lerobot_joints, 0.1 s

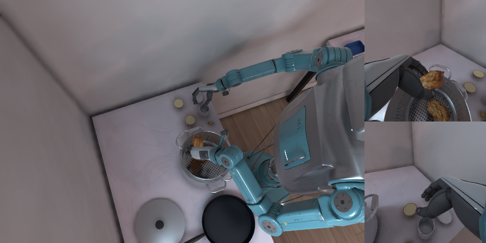R joints 2 36 -21 97 25 -34 64, 473 -252 133, 26 56 -79, 91 -42 0, 30, tips 15 24 125, 21 69 125, 4 69 125. L joints 27 12 -45 105 7 -76 77, 474 5 237, 8 -49 -87, -96 -27 7, 46, tips 15 -13 124, 21 -74 125, 4 -74 125. Torso joints 480. Base. Camera 513 338 1380, 3 -36 -93, -100 -8 0
{"right_j1.pos": 2.3, "right_j2.pos": 35.8, "right_j3.pos": -20.6, "right_j4.pos": 96.6, "right_j5.pos": 24.6, "right_j6.pos": -33.9, "right_j7.pos": 63.9, "right_grip.pos": 31, "right_thumb_x.pos": 15.0, "right_thumb_y.pos": 23.8, "right_thumb_z.pos": 124.8, "right_index_x.pos": 20.7, "right_index_y.pos": 69.3, "right_index_z.pos": 125.2, "right_middle_x.pos": 4.4, "right_middle_y.pos": 68.8, "right_middle_z.pos": 125.1, "left_j1.pos": 27.5, "left_j2.pos": 12.2, "left_j3.pos": -45.1, "left_j4.pos": 104.9, "left_j5.pos": 6.7, "left_j6.pos": -76.2, "left_j7.pos": 76.8, "left_grip.pos": 48, "left_thumb_x.pos": 15.2, "left_thumb_y.pos": -13.4, "left_thumb_z.pos": 124.3, "left_index_x.pos": 21.1, "left_index_y.pos": -74.1, "left_index_z.pos": 125.2, "left_middle_x.pos": 3.8, "left_middle_y.pos": -74.5, "left_middle_z.pos": 125.1, "t1.pos": 479.8, "forward.pos": 0.0, "left.pos": 0.0, "turn_left.pos": 0.0}

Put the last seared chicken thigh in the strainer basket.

{"right_j1.pos": 2.3, "right_j2.pos": 35.8, "right_j3.pos": -20.6, "right_j4.pos": 96.5, "right_j5.pos": 24.5, "right_j6.pos": -33.7, "right_j7.pos": 63.9, "right_grip.pos": 32, "right_thumb_x.pos": 14.9, "right_thumb_y.pos": 23.2, "right_thumb_z.pos": 124.7, "right_index_x.pos": 20.7, "right_index_y.pos": 69.3, "right_index_z.pos": 125.2, "right_middle_x.pos": 4.4, "right_middle_y.pos": 68.9, "right_middle_z.pos": 125.2, "left_j1.pos": 27.6, "left_j2.pos": 12.6, "left_j3.pos": -45.6, "left_j4.pos": 104.7, "left_j5.pos": 6.8, "left_j6.pos": -75.5, "left_j7.pos": 77.6, "left_grip.pos": 32, "left_thumb_x.pos": 15.8, "left_thumb_y.pos": -24.7, "left_thumb_z.pos": 123.4, "left_index_x.pos": 20.8, "left_index_y.pos": -66.9, "left_index_z.pos": 123.8, "left_middle_x.pos": 4.0, "left_middle_y.pos": -70.4, "left_middle_z.pos": 124.2, "t1.pos": 480.3, "forward.pos": 0.0, "left.pos": -0.1, "turn_left.pos": 0.0}
